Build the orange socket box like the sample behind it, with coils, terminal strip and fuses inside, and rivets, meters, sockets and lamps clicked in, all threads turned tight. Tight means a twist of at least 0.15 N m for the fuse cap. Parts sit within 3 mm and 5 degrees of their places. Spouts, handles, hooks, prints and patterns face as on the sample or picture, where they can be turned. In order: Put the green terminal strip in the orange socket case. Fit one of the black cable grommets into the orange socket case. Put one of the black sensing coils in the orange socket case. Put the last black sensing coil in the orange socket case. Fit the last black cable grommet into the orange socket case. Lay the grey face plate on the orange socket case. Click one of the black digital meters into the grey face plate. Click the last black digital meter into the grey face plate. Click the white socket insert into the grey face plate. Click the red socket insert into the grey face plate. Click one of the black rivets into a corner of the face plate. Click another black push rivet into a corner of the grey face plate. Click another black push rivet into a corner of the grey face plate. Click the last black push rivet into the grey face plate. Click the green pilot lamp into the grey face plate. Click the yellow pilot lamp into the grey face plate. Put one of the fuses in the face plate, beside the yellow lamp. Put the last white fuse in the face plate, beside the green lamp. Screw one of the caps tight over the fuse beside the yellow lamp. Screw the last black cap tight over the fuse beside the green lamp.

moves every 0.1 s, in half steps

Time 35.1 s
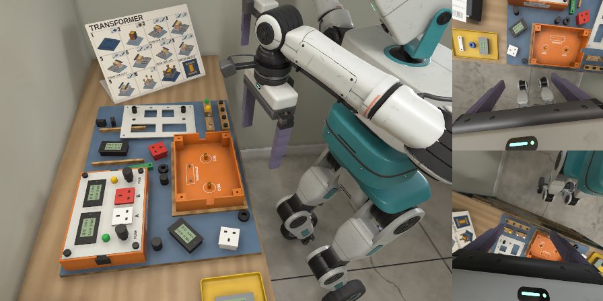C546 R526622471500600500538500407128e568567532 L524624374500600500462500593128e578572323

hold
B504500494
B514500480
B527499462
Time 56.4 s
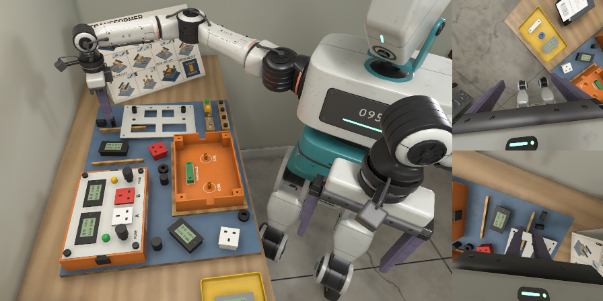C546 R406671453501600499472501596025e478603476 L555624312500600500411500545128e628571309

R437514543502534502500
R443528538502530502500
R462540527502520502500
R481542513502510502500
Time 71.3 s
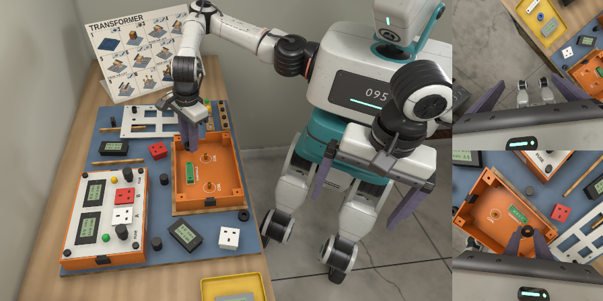C546 R481672418499600500430500572031e486603493 L565624332500600500411500545128e638572329

R564520525500472498500
R554532522500474498500
R533538515500484498500
R516538507500494500500
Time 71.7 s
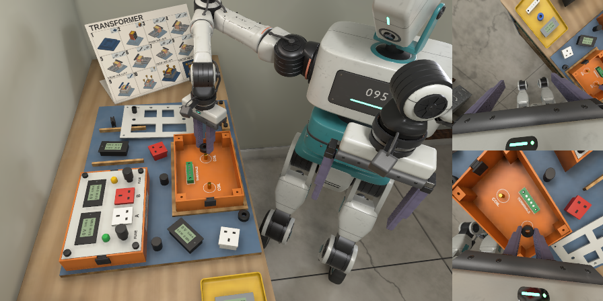C546 R490679422500600500420500560031e489601497 L565624332500600500411500545128e638572329

R506528502500498500500
R502514500
hold
R498502500
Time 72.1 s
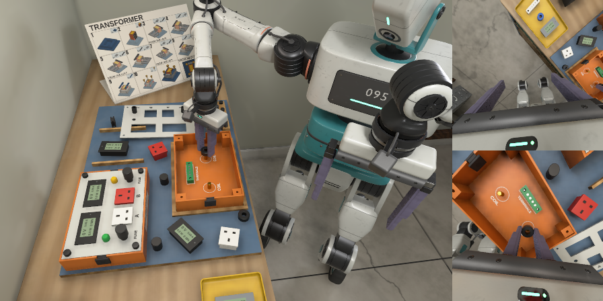C546 R491682422500600499420500560031e489601497 L565624332500600500411500545128e638572329

hold
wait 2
R500502500
R500504500
R500508500
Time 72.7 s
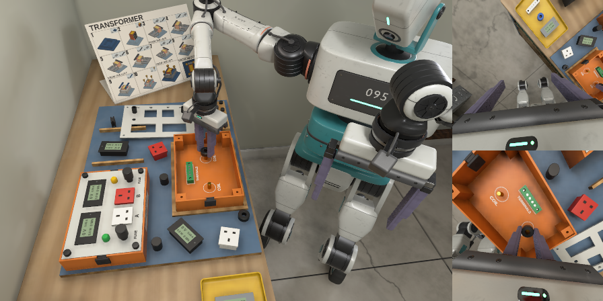C546 R491682422500600500420500560031e489601496 L565624332500600500411500545128e638572329

R500510500
R502512500
R502512500
R500510500
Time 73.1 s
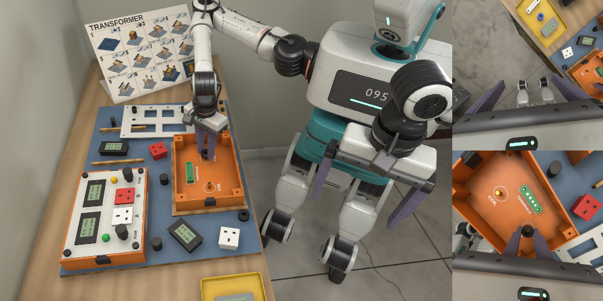C546 R491685422500600500420500560031e489601496 L565624332500600500411500545128e638572329

R500510500
R500510500
R500510500
R500512500
